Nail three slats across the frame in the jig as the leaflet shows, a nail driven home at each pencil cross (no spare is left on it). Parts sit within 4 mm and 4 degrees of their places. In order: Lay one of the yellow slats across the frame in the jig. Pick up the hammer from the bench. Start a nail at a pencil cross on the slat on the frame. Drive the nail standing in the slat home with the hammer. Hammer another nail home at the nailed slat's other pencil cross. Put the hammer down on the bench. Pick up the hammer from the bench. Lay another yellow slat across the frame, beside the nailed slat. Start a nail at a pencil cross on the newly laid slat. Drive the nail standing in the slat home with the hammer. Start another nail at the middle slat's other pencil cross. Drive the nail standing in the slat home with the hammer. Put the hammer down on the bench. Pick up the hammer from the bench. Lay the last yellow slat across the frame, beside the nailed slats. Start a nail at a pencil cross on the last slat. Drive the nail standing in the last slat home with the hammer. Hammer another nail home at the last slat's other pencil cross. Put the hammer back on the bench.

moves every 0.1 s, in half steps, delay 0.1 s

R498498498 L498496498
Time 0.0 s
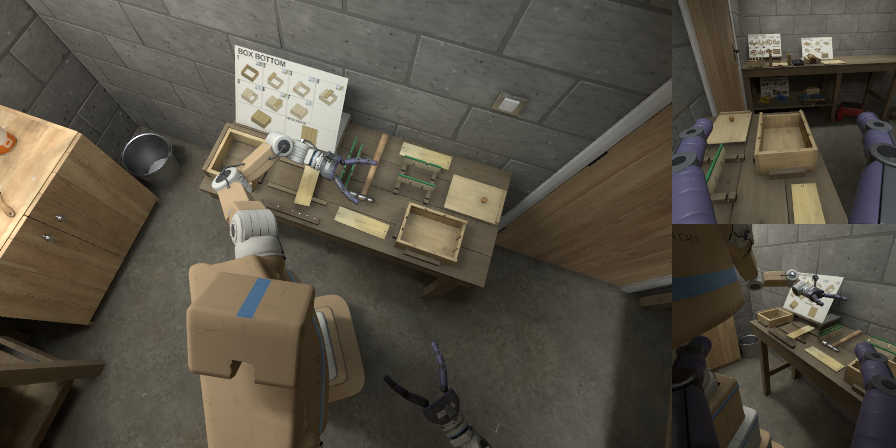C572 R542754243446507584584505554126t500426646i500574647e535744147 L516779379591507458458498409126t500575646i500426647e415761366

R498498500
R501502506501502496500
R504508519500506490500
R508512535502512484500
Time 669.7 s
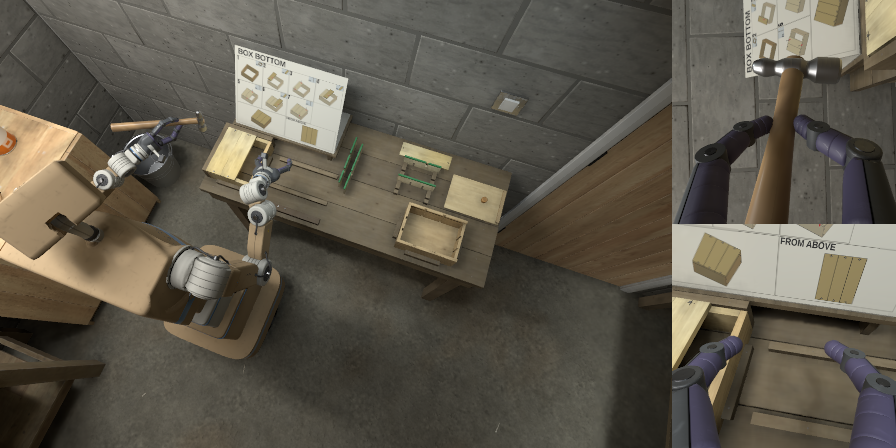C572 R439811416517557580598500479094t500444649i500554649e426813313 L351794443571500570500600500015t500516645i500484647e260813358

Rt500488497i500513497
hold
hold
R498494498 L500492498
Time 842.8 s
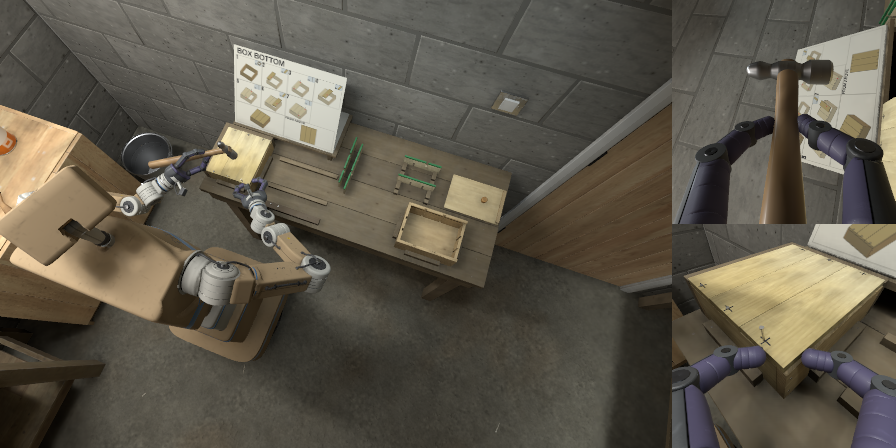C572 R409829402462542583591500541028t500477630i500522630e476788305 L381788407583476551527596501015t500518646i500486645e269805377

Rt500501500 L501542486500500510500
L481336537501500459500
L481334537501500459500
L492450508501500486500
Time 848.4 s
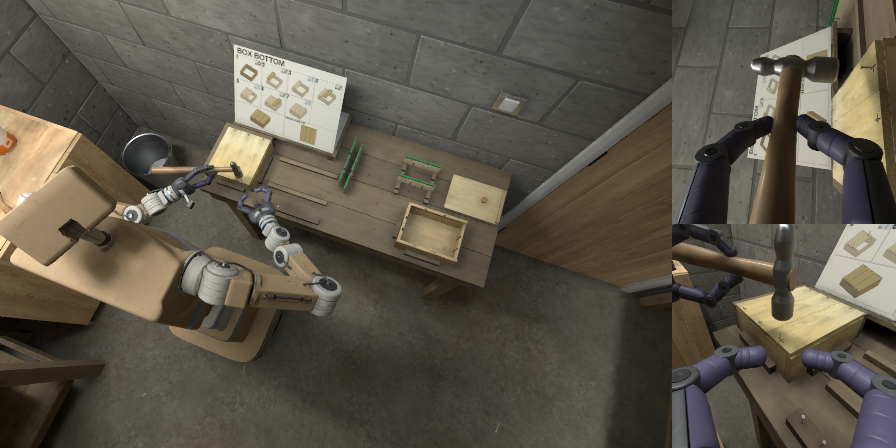C572 R416814386450524583585500552028t500478630i500522630e484776287 L384811401586493551507600502015t500516645i500484646e270808371

L479330538503500460500i500536478e493476539
L492452508501500488500i500538475
L511614472498500526500
L522696450497500549500
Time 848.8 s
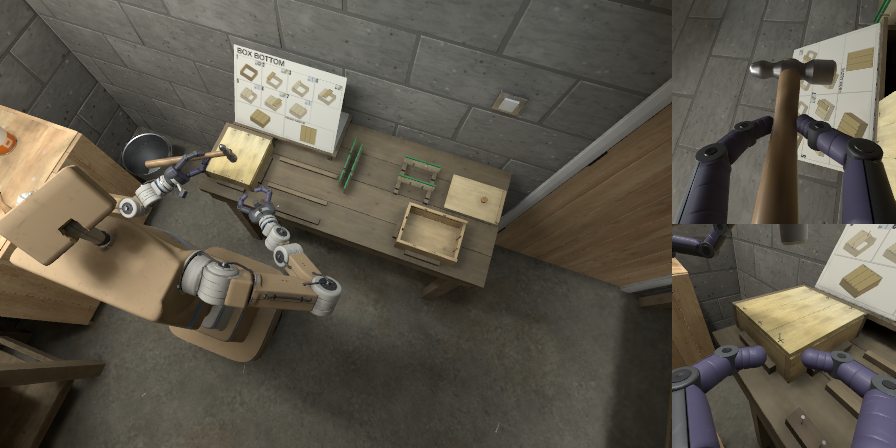C572 R416814386449524583585500552028t500478630i500522630e484776287 L381789406583477551525597503015t500517645i500485646e269805376

L504544484500500510500t500472486i500537477e503506495
L480336534503500460500e492474543
L479334538501502459500e493474541
L490446510501500486500
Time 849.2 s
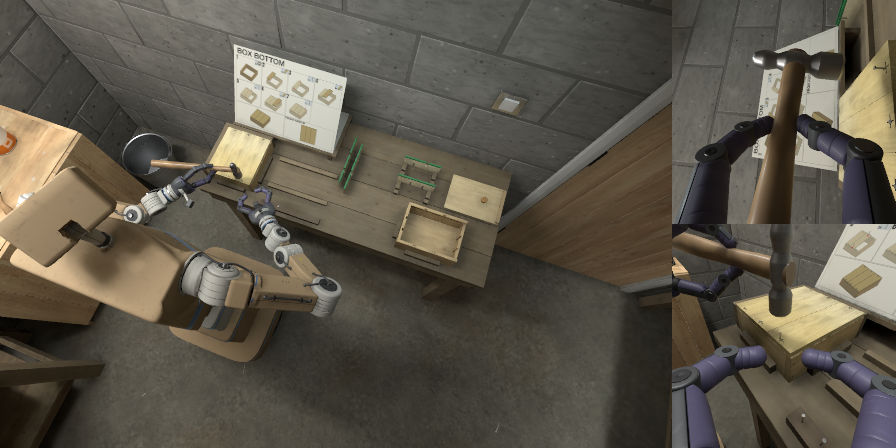C572 R416814386450524583585500552028t500478630i500522630e484776287 L382796404584482551519598503015t500517645i500485646e269806374

L511618472498500528500
L521696452497500549500e514526458
L501534488500500508500e503504495
L480338534503500460500e492478537
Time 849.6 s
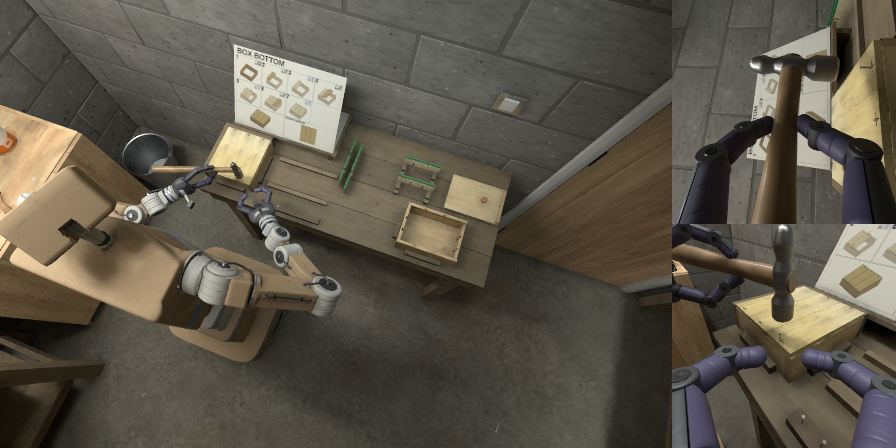C572 R416814386450524583585500552028t500478630i500522630e484776287 L384811401586493551507600502015t500517645i500484646e270808371

L479330538503500460500
L490450508501500488500
L511616470498500528500
L521696452497500549500e514526458
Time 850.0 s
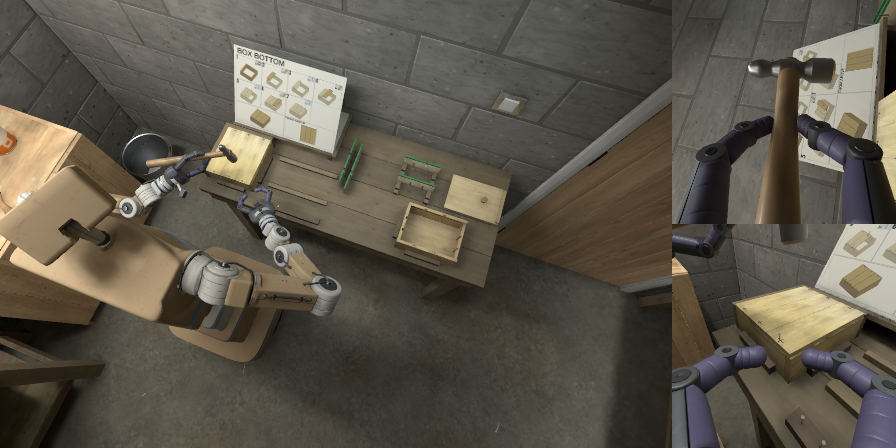C572 R416814386450524583585500552028t500478630i500522630e484776287 L381789406583478551524597502015t500518646i500486646e269805376

L503538486500500508500e505504497
L480338534503500460500e491478539
L479336538503500460500
L490450510501500486500
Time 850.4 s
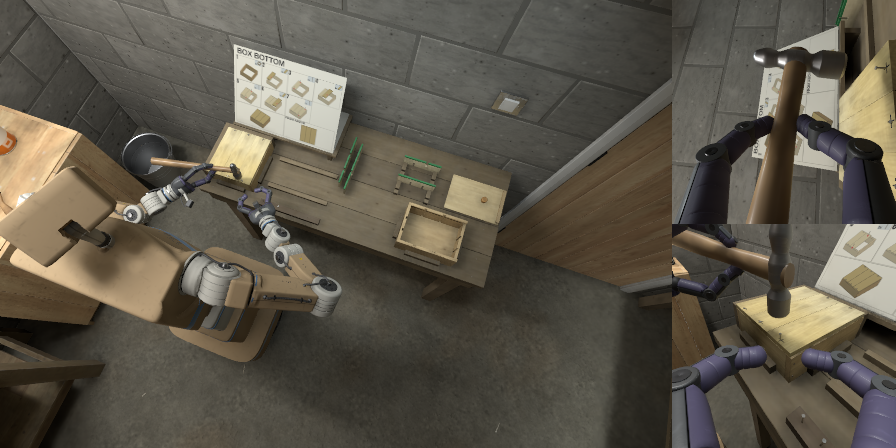C572 R416814386450524583585500552028t500478630i500522630e484776287 L381790406583478551524597503015t500517645i500485646e269805376

L511616470498500528500
L522696450497500549500e513526460
L503538486500500508500e503504495
L479340536503500462500e492476537
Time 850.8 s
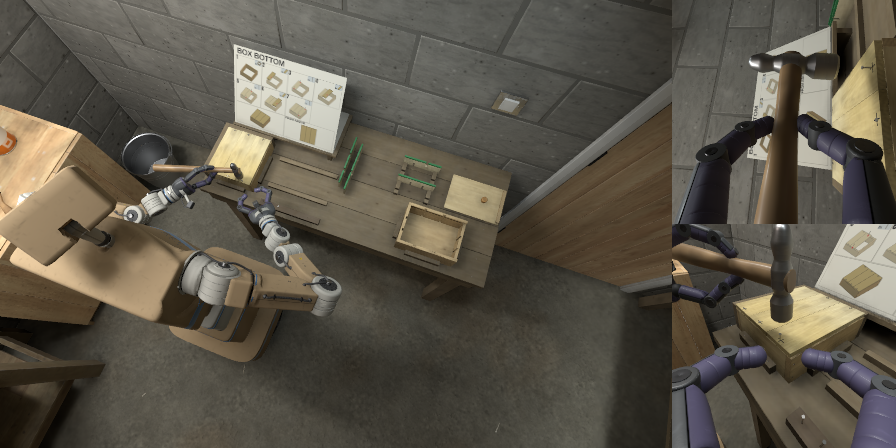C572 R416814386450524583585500552028t500478630i500522630e484776287 L384811401586493551507600502015t500517645i500485646e270808371

L479336538503500460500
L489436512
hold
L497494497
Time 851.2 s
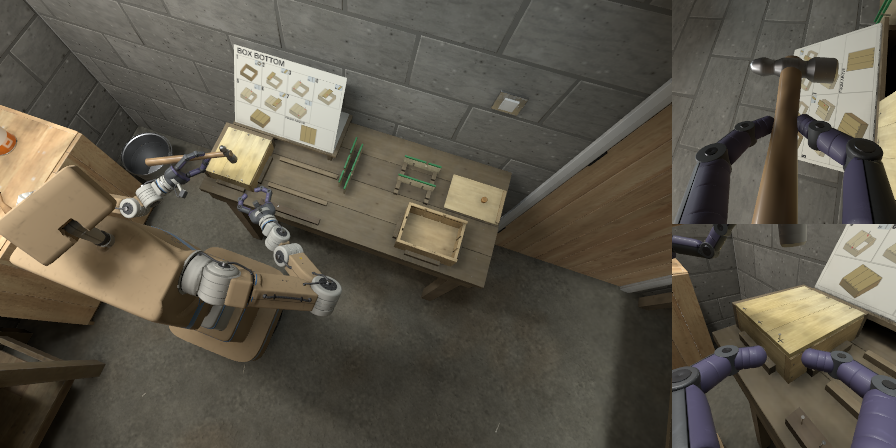C572 R416814386449524583585500552028t500478630i500522630e484776287 L381788406583476551526596503015t500518646i500486646e269805376

hold
hold
L500496510497502493500
L502496517494502490500
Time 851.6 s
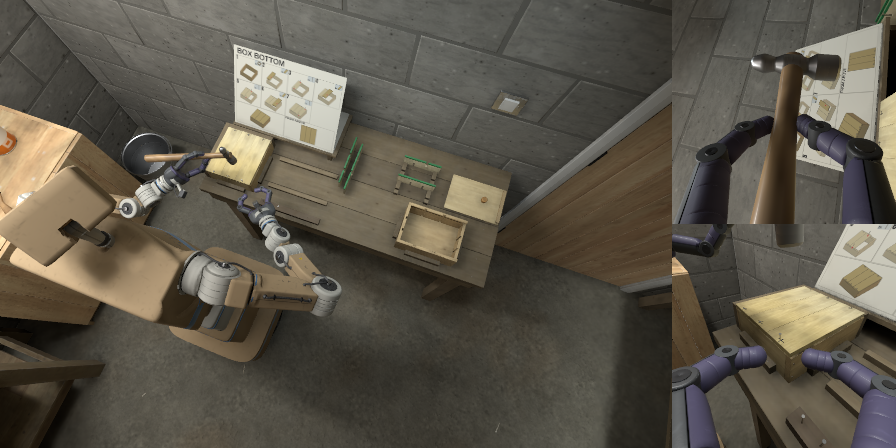C572 R416814386450524583585500552028t500478630i500522630e484776287 L381787406582476551526596503015t500518646i500486646e269805376

L501496513495502493500
L500518498498500502500
L509624469502500529500
L518696449501500549500e511526460
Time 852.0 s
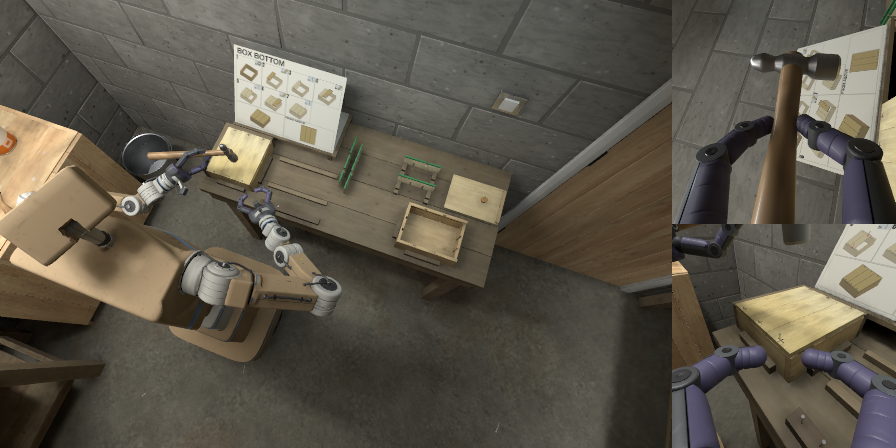C572 R416814386450524583585500552028t500478630i500522630e484776287 L382789409582475551529596500015t500518646i500486646e269805376

L501534486500500508500e504504499
L483336537499500459500e495478540
L483334539499500461500
L492450508499500487500
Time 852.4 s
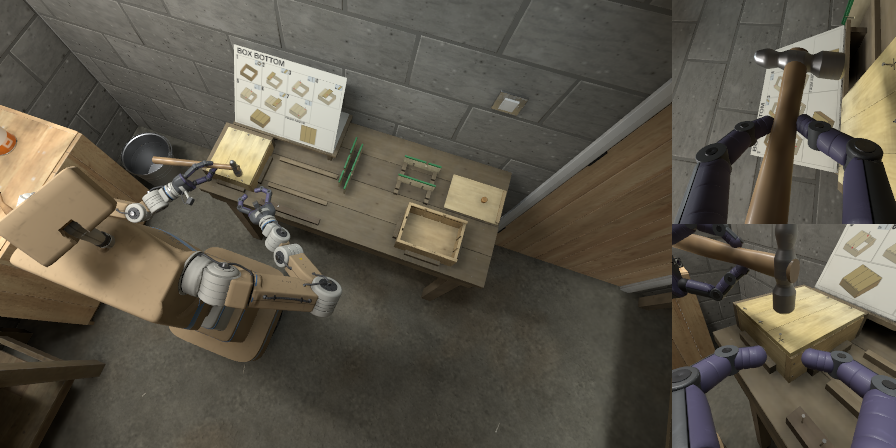C572 R416814386450524583585500552028t500478630i500522630e484776287 L382796407583479551524597500015t500517645i500485646e269806375

L509614469502500527500
L516696448503500548500e510526457
L501540486500500510500e501504494
L483338537499500461500e495476538
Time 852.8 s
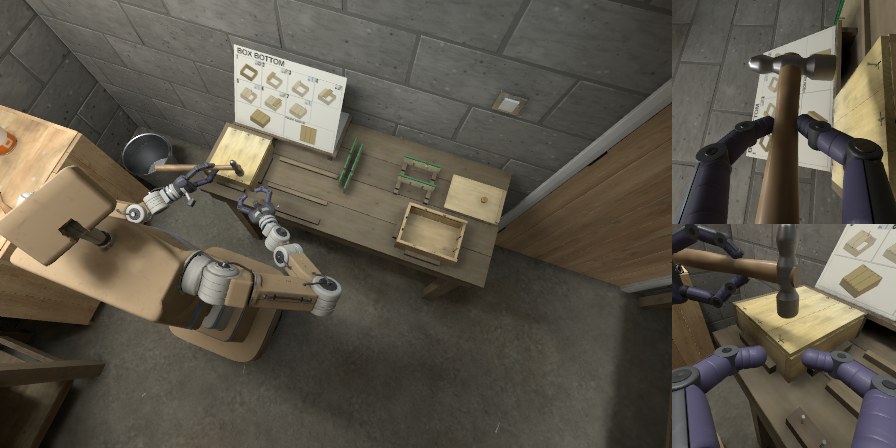C572 R416814386450524583585500552028t500478630i500522630e484776287 L384812403585490551511599501015t500517645i500485646e270808371

L483334539499500459500
L492452508499500487500
L509616469502500529500
L516696448503500550500e509526461
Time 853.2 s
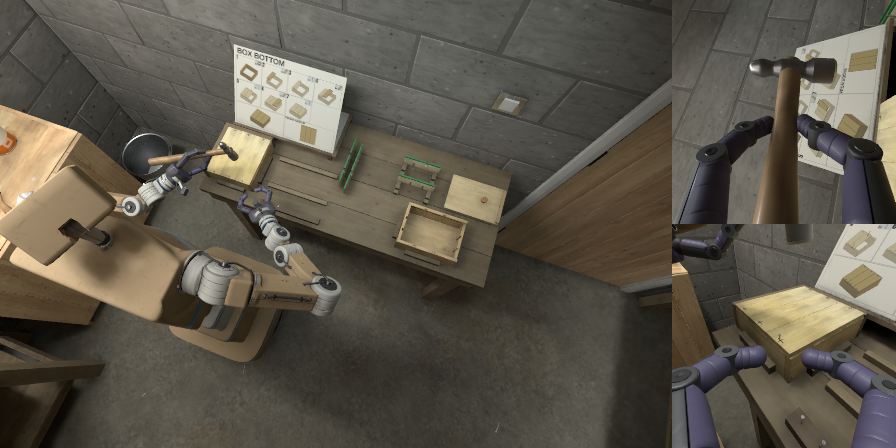C572 R416814386449524583585500552028t500478630i500522630e484776287 L382793408583478552526597500015t500517646i500485646e269806374

L501538486500500508500e503504497
L483336539499500459500e493478537
L482332541499502459500
L492448508499502485500
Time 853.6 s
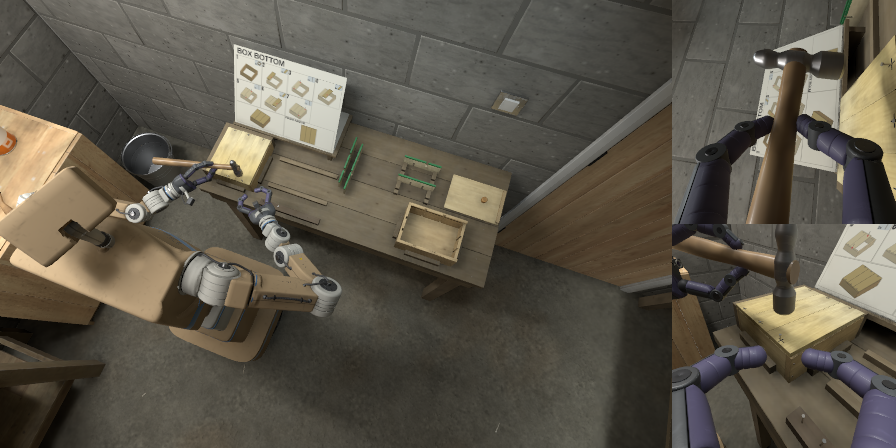C572 R416814386450524583585500552028t500478630i500522630e484776287 L382791408582476551527596501015t500517645i500485646e269805377

L509616469500500529500
L516698448503500550500e512528458
L502542484502500511500e504506493
L483338537499500459500e496478536
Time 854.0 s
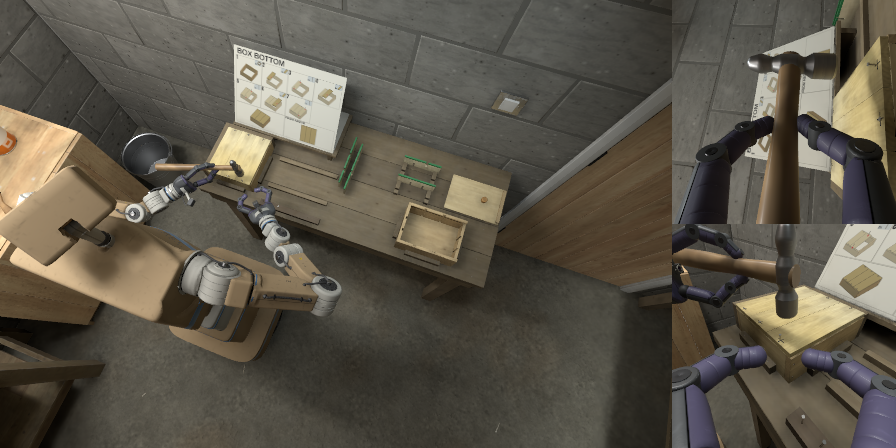C572 R416814386450524583585500552028t500478630i500522630e484776287 L384812403586491551510599500015t500517645i500485646e270808372

L482332541499500459500e497476538
L492450508499500487500
L509614469500500527500
L518696449503500550500e512526458
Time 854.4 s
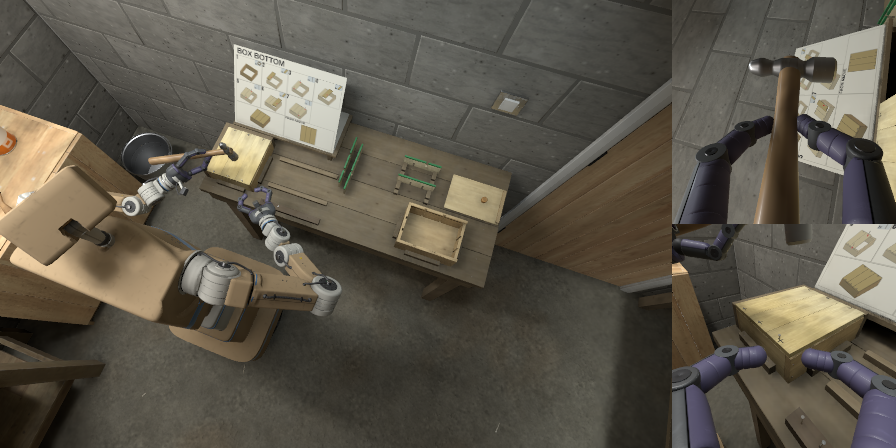C572 R416814386449524583585500552028t500478630i500522630e484776287 L382790409582476551528596500015t500518646i500486646e269805376

L501538486502500511500e503504495
L483336537499500459500e493478539
L483336539499500459500
L491446510499500485500
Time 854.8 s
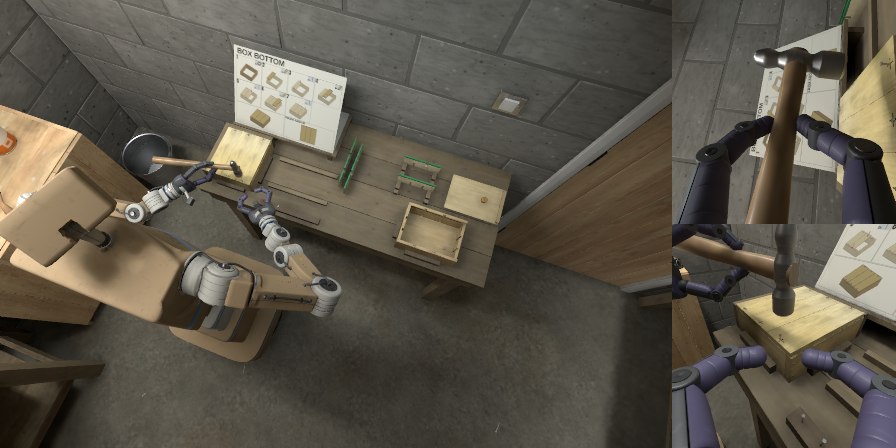C572 R416814386450524583585500552028t500478630i500522630e484776287 L383797407584481551522597500015t500517645i500485646e269806375

L507614469500500527500
L516696448503500550500e509524459
L501542486502500511500e503504495
L485334540499500459500e495478538
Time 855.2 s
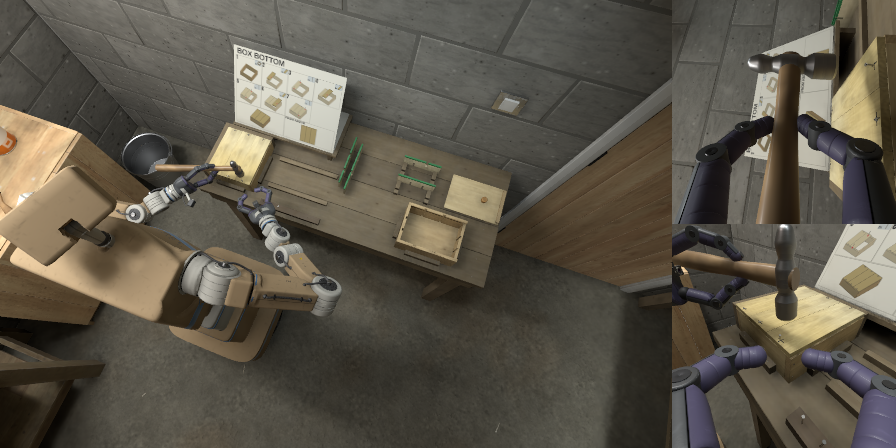C572 R416814385450524583585500552028t500478630i500522630e484776287 L384814402586492551509600501015t500518646i500486645e270808372

L483334539497500458500e495476538
L492454506499500487500e500494510
L509616469502500529500e502516474
L516696448503500550500e510528457
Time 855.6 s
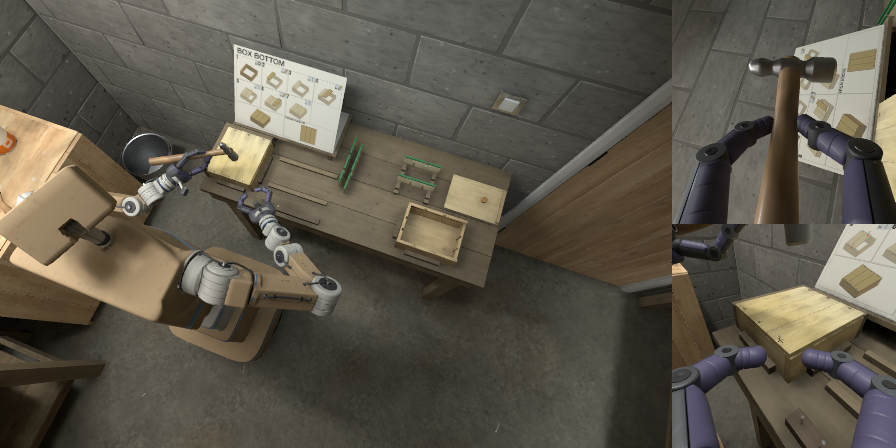C572 R416814386449524583585500552028t500478630i500522630e484776287 L382790408582476551528596500015t500518646i500486646e269805376

L501540486500500508500e502506492
L483336537499500459500e493478537
L482328541499500459500
L491446510501500486500
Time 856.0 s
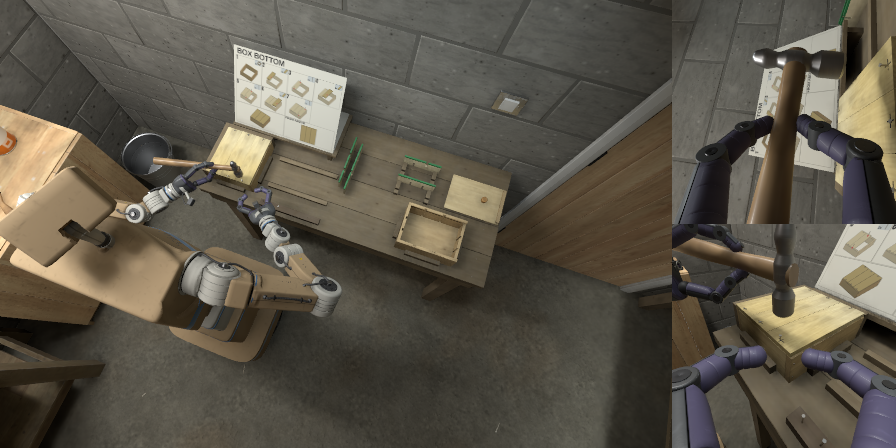C572 R416814386450524583585500552028t500478630i500522630e484776287 L383797406584481551523597500015t500517645i500485646e270806375

L509616469502500527500
L516696448501500549500
L501542486500500510500e501504494
L483336537499500459500e494476544
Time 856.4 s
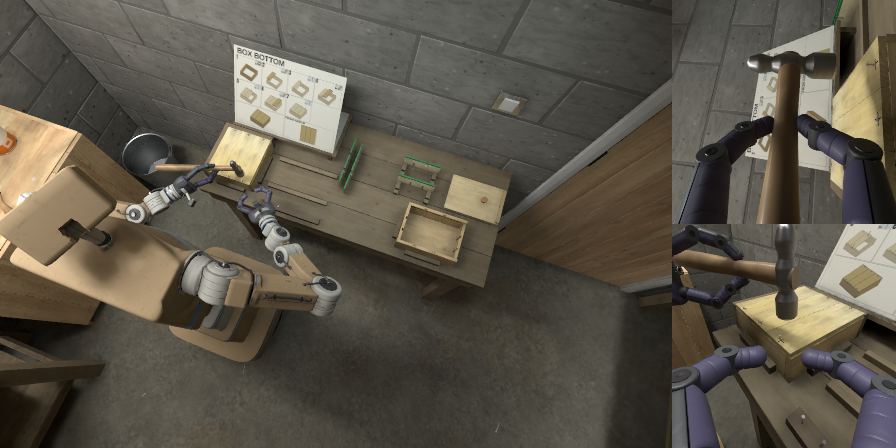C572 R416814386450524583585500552028t500478630i500522630e484776287 L384812403585491551510599501015t500517645i500485646e270808371

L482330541499500459500
L491430514
L496486499
L497492497501500496500
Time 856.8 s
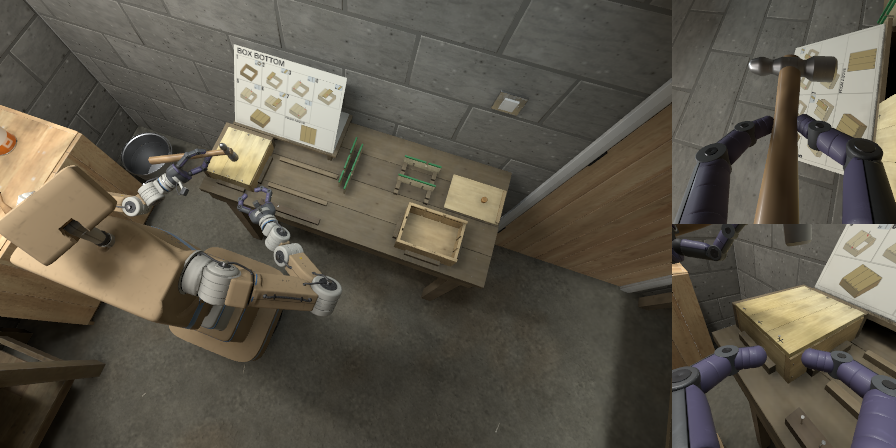C572 R416814386449524583585500552028t500478630i500522630e484776287 L382789409582475551529596500015t500517646i500485646e269805377

hold
hold
L498496498
L500518492501500504500
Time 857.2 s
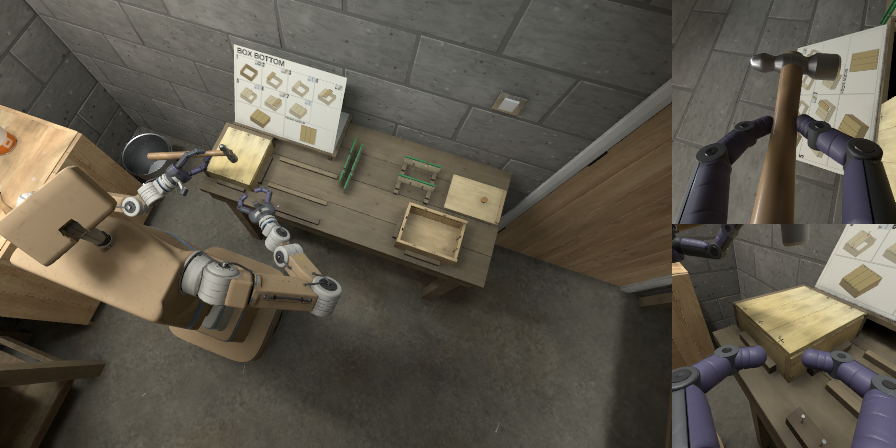C572 R416814386450524583585500552028t500478630i500522630e484776287 L381788409582474551530595500015t500517645i500485646e269805377

L510626467501500533500
L517698451501500549500e509524459
L502542484500500510500e503504495
L483334537499500461500e493476539
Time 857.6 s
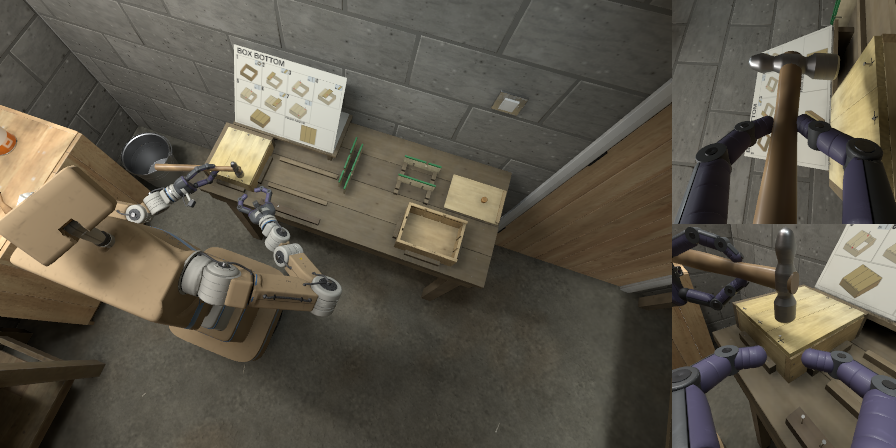C572 R416814386450524583585500552028t500478630i500522630e484776287 L384813403585491551510599501015t500516645i500484646e270808371

L483336539499502461500
L491450510501502486500
L509618469502500527500
L518696449501498549500e512528458
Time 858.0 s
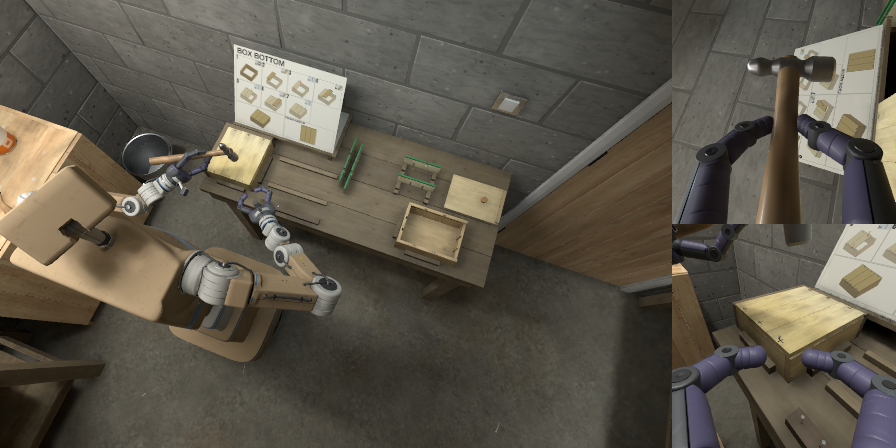C572 R416814386449524583585500552028t500478630i500522630e484776287 L382790408583476551528596500015t500518646i500486646e269805376

L501536486500500510500e503504495
L483334537499500459500e491476539
L483334537499500459500
L492452508501500488500
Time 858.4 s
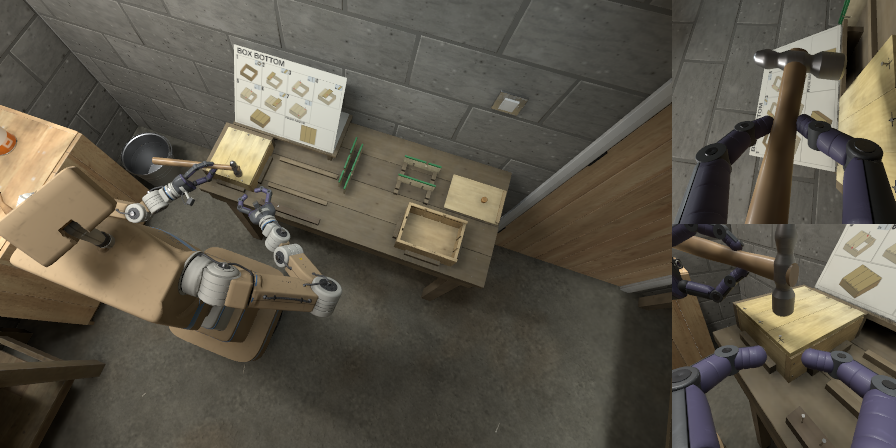C572 R416814386450524583585500552028t500478630i500522630e484776287 L382797407584480551522597501015t500517645i500485646e269806375

L509618469502500529500
L516696448501500548500e511526460
L502542484500500510500
L483334539499500459500
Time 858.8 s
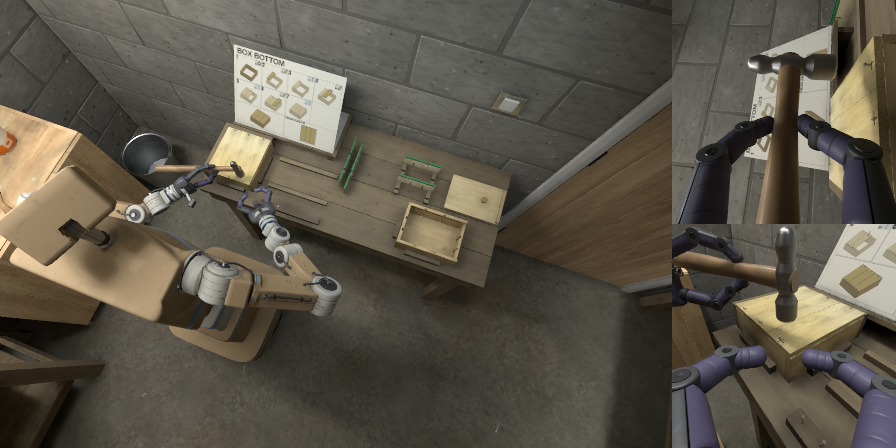C572 R416814386450524583585500552028t500478630i500522630e484776287 L384813403585491551510600501015t500517645i500485646e270808371

L482332541499502459500
L492454508501502488500
L509616469502500529500e505514479
L516698448501498549500e513524462
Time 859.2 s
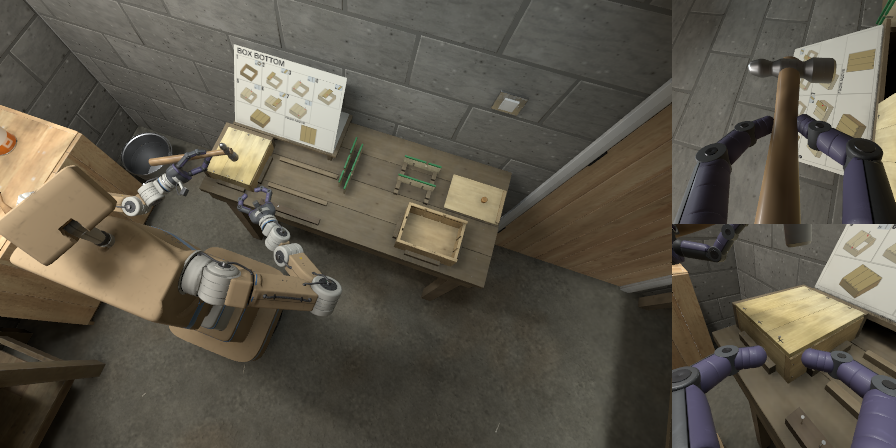C572 R416814386450524583585500552028t500478630i500522630e484776287 L382790408583476551528596500015t500518646i500486646e269805376

L501536486500500508500e504506493
L483334537499500459500e492478537
L483330539499500459500
L492456508501500488500
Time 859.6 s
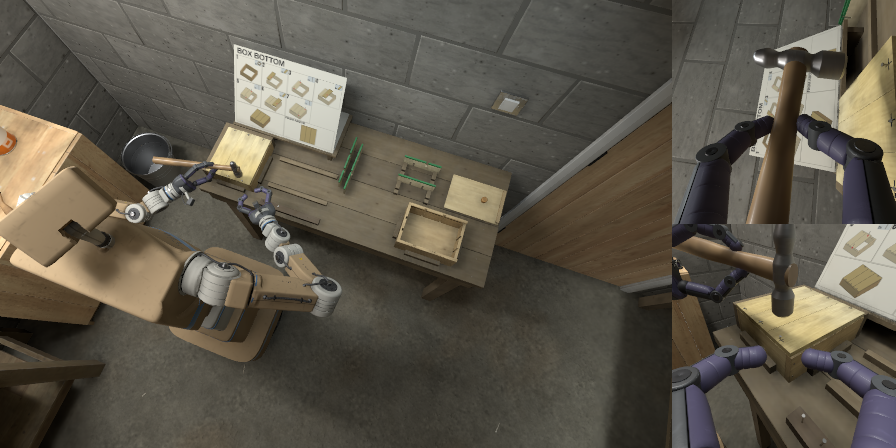C572 R416814386450524583585500552028t500478630i500522630e484776287 L382797407584480551523597501015t500517645i500485646e269806375

L509616471502500527500
L518696449501500549500e511526460
L502542484500500510500e503504495
L483334537499500459500e492476537
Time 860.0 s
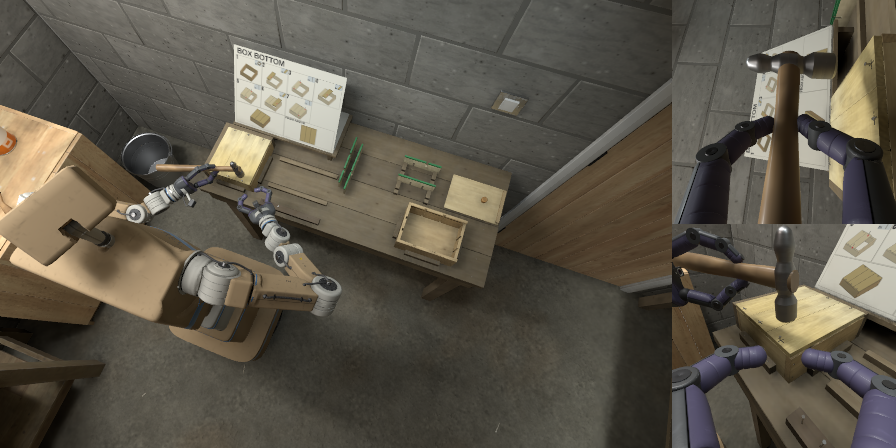C572 R416814386450524583585500552028t500478630i500522630e484776287 L384813403586492551509600501015t500517645i500485646e270808371

L480330541499500459500e493476537
L491448510501500486500
L509616469502500527500
L518696449501500549500e511526460
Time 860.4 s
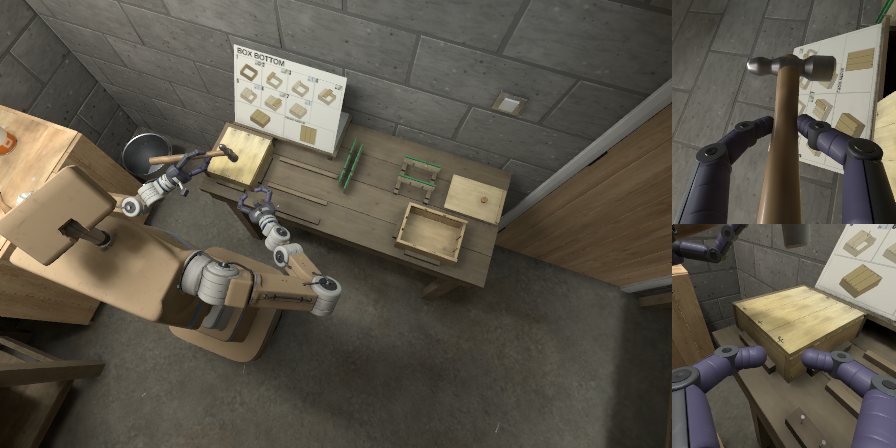C572 R416814386449524583585500552028t500478630i500522630e484776287 L382791408582476551527596500015t500518646i500486646e269805376

L502542484500500510500e501504494
L483338537499500461500e492478537
L483336539499500461500e493478537
L492450508501500486500
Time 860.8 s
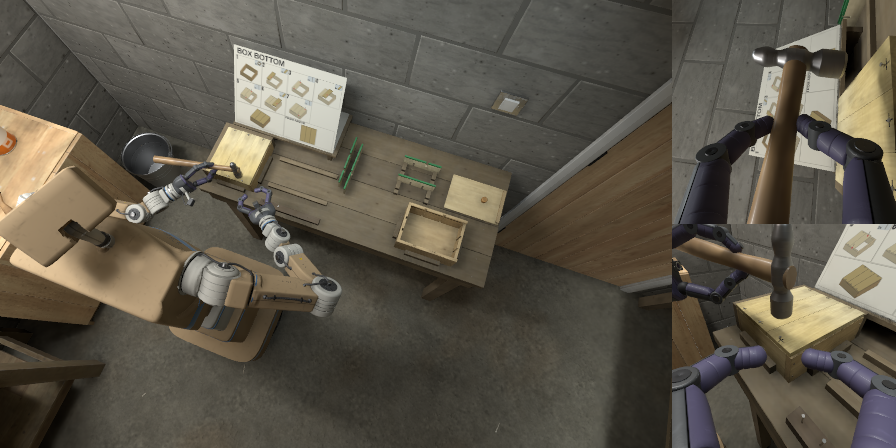C572 R416814386450524583585500552028t500478630i500522630e484776287 L383798406584481551522598501015t500518645i500485646e269806375

L509616469502500527500
L516696448501500549500e511526460
L501536486500500508500e501504496
L483336537499500459500e492478537
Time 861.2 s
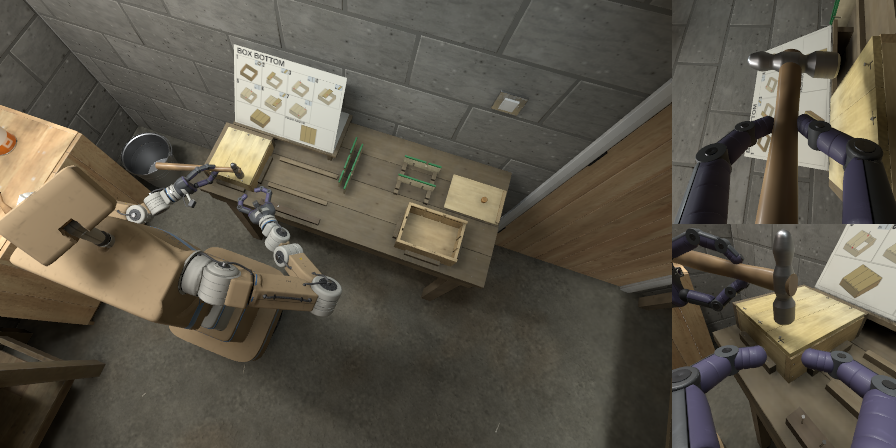C572 R416814385450524583585500552028t500478630i500522630e484776287 L384815402586493551508600501015t500518646i500486645e270808372

L483336539499502461500
L489428514500502482500
hold
hold
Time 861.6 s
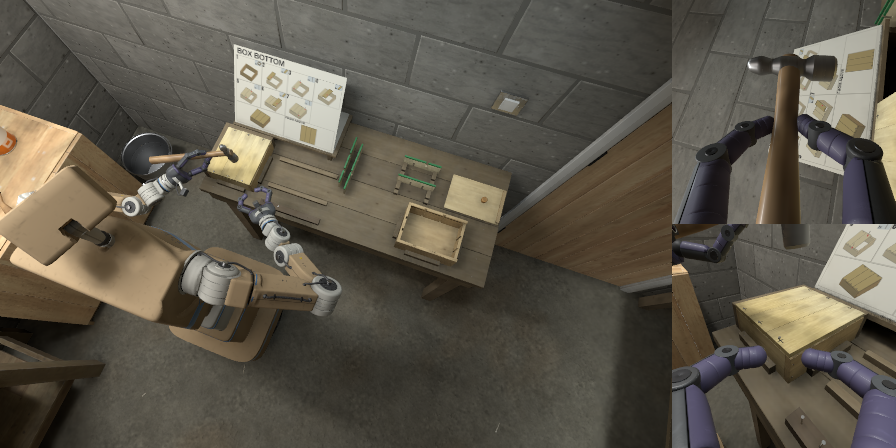C572 R416814386449524583585500552028t500478630i500522630e484776287 L382789408583475551529596500015t500518646i500486646e269805377

hold
hold
L499496504499500496500
L499498506497500493500
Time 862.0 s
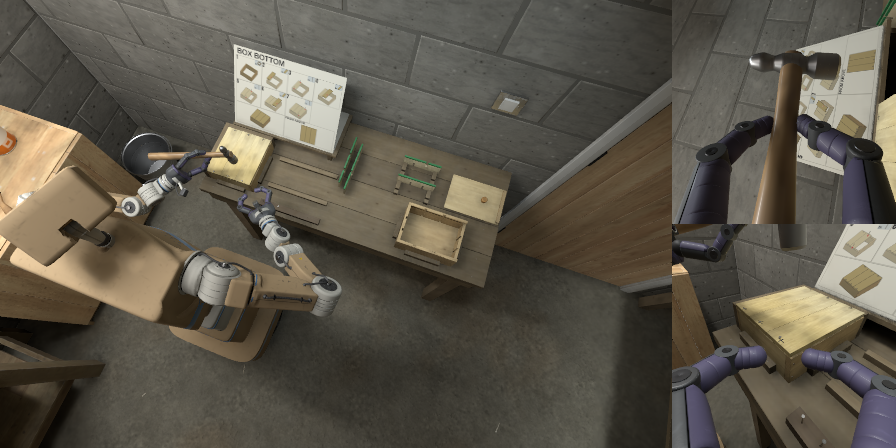C572 R416814386450524583585500552028t500478630i500522630e484776287 L381789408582475551529596501015t500518646i500486646e269805377

hold
L501518494499500504500
L511624470501500531500
L516698450501500549500e511526460
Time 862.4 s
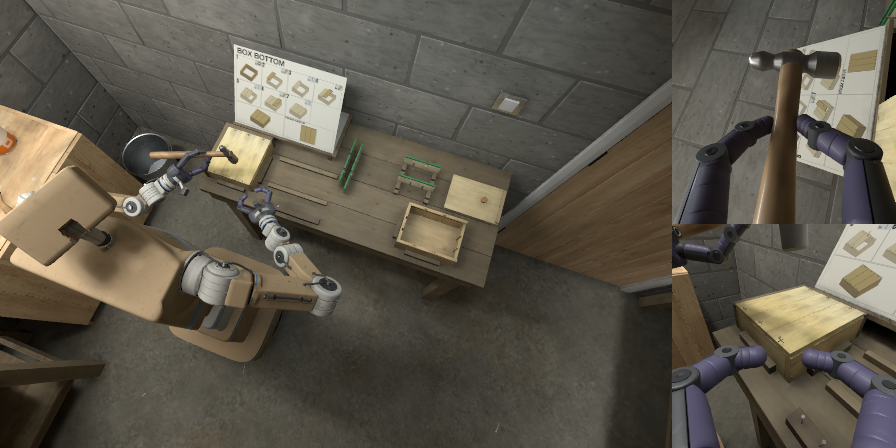C572 R416814386450524583585500552028t500478630i500522630e484776287 L382791409582475551530596499015t500518646i500486646e269805376

L499538485500500510500e503504495
L484336535499500461500e493478537
L485332540499500459500
L494454509499500487500
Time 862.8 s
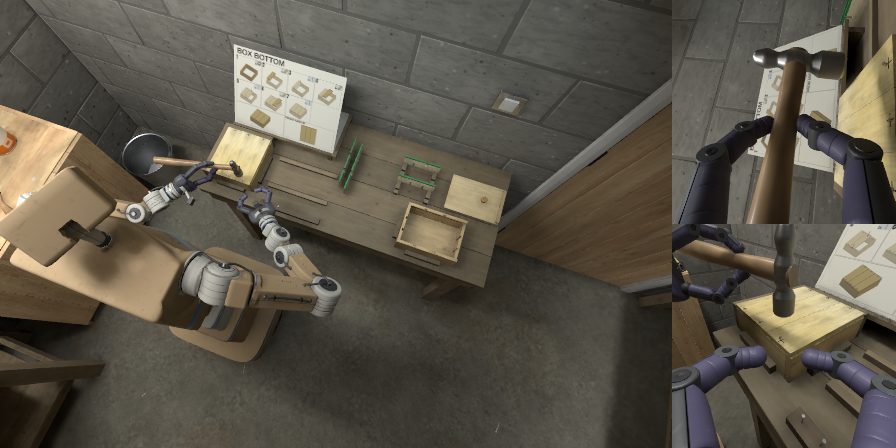C572 R416814386450524583585500552028t500478630i500522630e484776287 L382797407583480551524597499015t500517645i500485646e270806375

L507614469502500527500
L514696448503500548500e509524459
L501536486500500508500e503502497
L485336538497500460500e493478537
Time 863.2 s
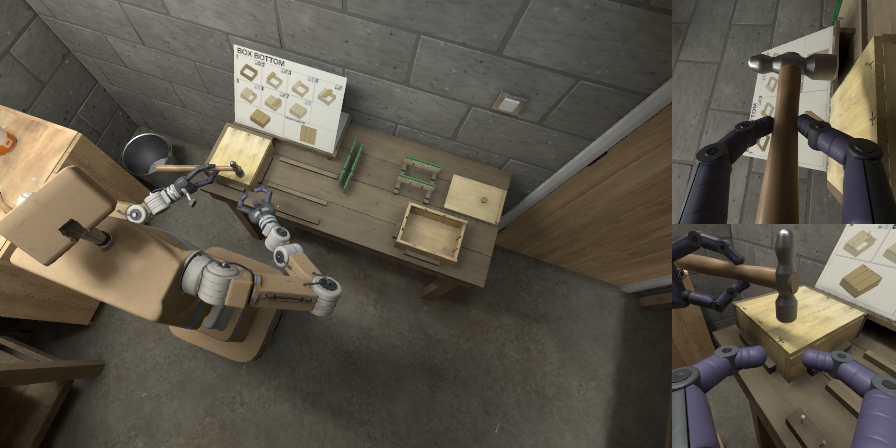C572 R416814386450524583585500552028t500478630i500522630e484776287 L384813403585490551512599500015t500517645i500485646e270808371

L483336539499500461500e493478537
L492456508501500488500
L507612469502500527500
L516694448503500550500
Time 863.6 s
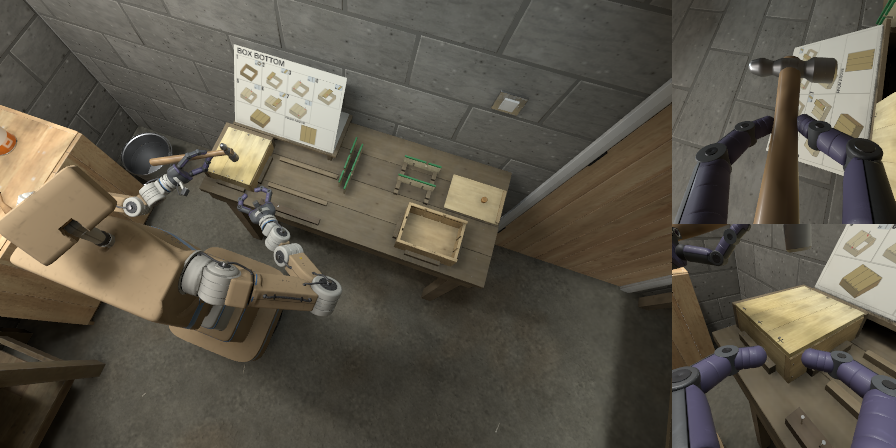C572 R416814386449524583585500552028t500478630i500522630e484776287 L382791409582475551529596499015t500518646i500486646e269805376

L501542486500500510500e503504495
L485336538497500458500e495476542
L485334540499502459500
L491448510501500486500
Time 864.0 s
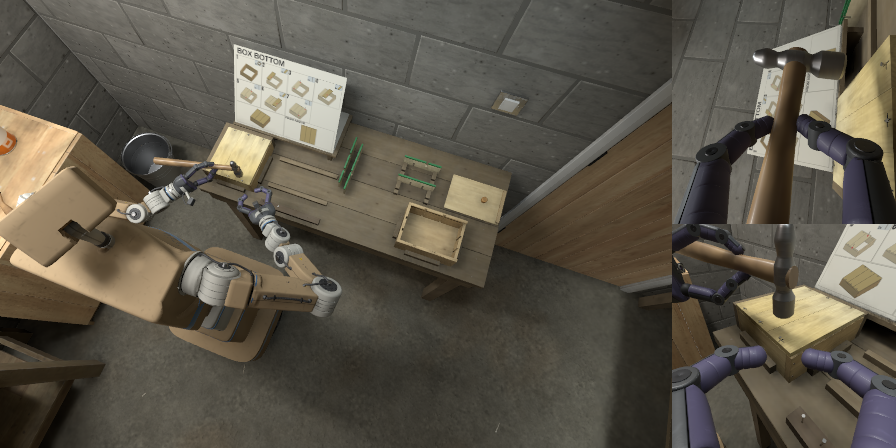C572 R416814386450524583585500552028t500478630i500522630e484776287 L383798407583480551524597499015t500517645i500485646e270806375

L507614469502500527500
L516696448501500549500e511526460
L501536486500500508500e503504497
L485338538499500459500e493478537
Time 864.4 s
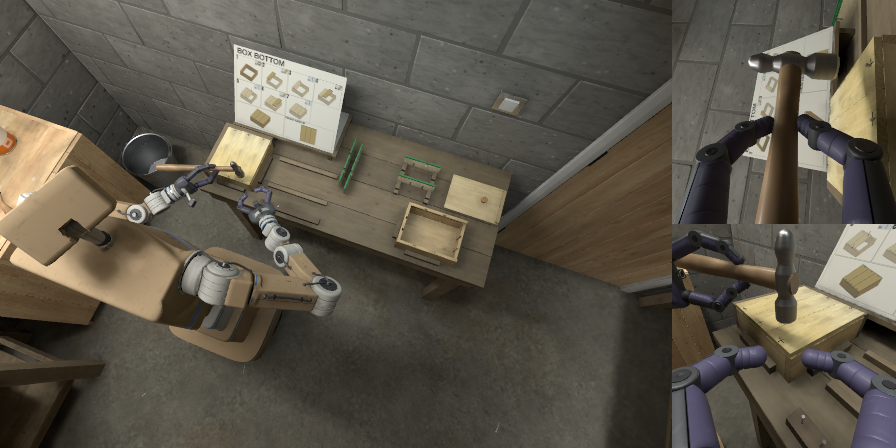C572 R416814386450524583585500552028t500478630i500522630e484776287 L384813403585490551511599500015t500517645i500485646e270808371

L482332541499500461500
L492454508500500490500
L507614469502500527500
L516696448501500548500e511526460
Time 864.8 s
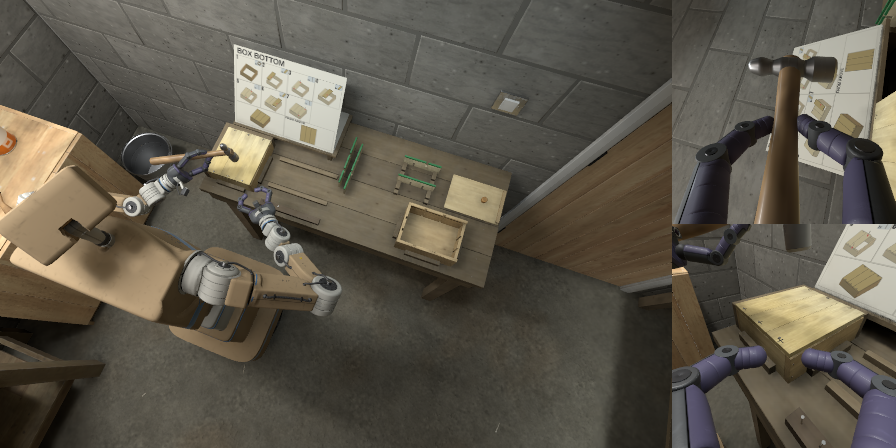C572 R416814386449524583585500552028t500478630i500522630e484776287 L382791409582476551529596499015t500518646i500486646e269805376

L501536486500500508500e503504497
L485334538499500459500e493476537
L482330541499500459500i500535478e495476538
L491452510499500487500i500537476
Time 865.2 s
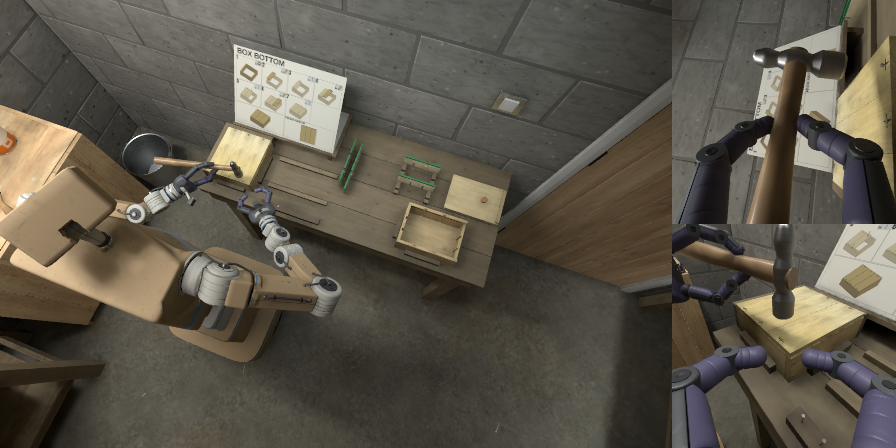C572 R416814386450524583585500552028t500478630i500522630e484776287 L383798407583480551524597499015t500517645i500485646e270806375

L507616469502500527500
L516694448503500548500
L501540486500500510500e501504494
L485334538497500458500e494476544
